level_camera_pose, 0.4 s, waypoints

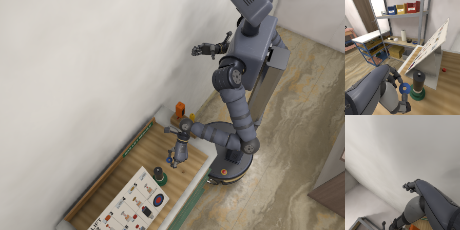R 150 1121 1058, -34 -28 -90, -91 -15 39, 96, tips 15 -12 123, 21 106 124, 4 106 125, -13 107 122, -28 104 102. L -44 1314 494, -48 87 -10, -20 0 98, 18, tips 16 -20 107, 18 -62 108, 6 -44 65, -10 -42 58, -22 -41 52. Camera 1500, -2 86 51, 100 2 0
R538780515466472410409485539096t500500500i500500500m500500500r500500500l500500500 L489828373452587490480500598018t500500500i500500500m500500500r500500500l500500500

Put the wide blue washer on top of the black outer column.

R537780515466472410409485539096 L481827365452587488477501597015t500499499i501505498
